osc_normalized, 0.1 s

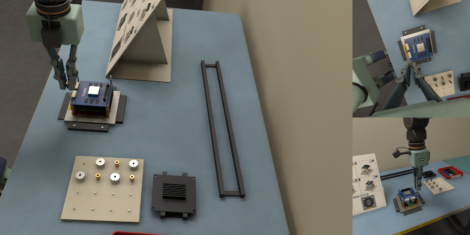R 377 100 131, 0 0 -100, 100 0 0, 8. Base. Camera 585 -499 675, 6 68 -73, 100 1 9

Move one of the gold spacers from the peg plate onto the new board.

[0.000, 0.000, -0.006, 0.002, 0.012, 0.000, 1.00, 0.000, 0.000, 0.000]
